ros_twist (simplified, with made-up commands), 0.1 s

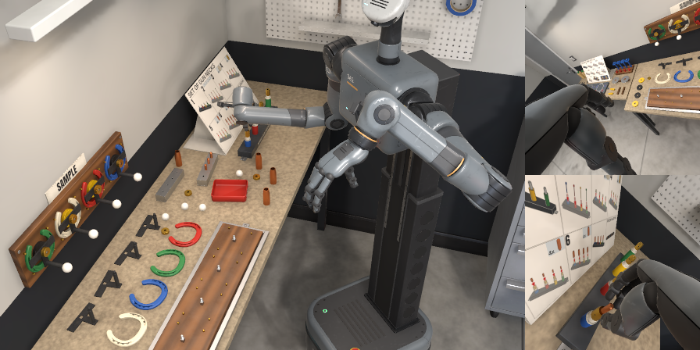R 269 -560 990, 0 -1 -100, -63 -78 1, 18, tips 16 28 123, 25 66 125, 6 60 123, -13 42 60. L 473 381 1430, 0 0 -100, -100 0 0, 96, tips 17 13 122, 29 -106 123, 6 -107 125, -18 -107 121. Base. Camera 1051 1259 2318, -33 -71 -63, -90 44 -3

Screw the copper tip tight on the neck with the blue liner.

right_twist: {linear: {x: 0.000, y: 0.000, z: 0.000}, angular: {x: 0.00, y: 0.00, z: 0.56}}
right_gripper: {position: 0.018}
right_thumb: {thumb_x: 0.000, thumb_y: 0.000, thumb_z: 0.000}
right_index: {index_x: -0.002, index_y: -0.010, index_z: 0.000}
right_middle: {middle_x: 0.000, middle_y: 0.010, middle_z: 0.009}
right_ring: {ring_x: 0.001, ring_y: -0.004, ring_z: 0.019}
left_twist: {linear: {x: 0.000, y: 0.000, z: 0.000}, angular: {x: 0.00, y: 0.00, z: 0.00}}
left_gripper: {position: 0.096}
left_thumb: {thumb_x: 0.000, thumb_y: 0.000, thumb_z: 0.000}
left_index: {index_x: 0.000, index_y: 0.000, index_z: 0.000}
left_middle: {middle_x: 0.000, middle_y: 0.000, middle_z: 0.000}
left_ring: {ring_x: 0.000, ring_y: 0.000, ring_z: 0.000}
cmd_vel: {linear: {x: 0.000, y: 0.000}, angular: {z: 0.00}}
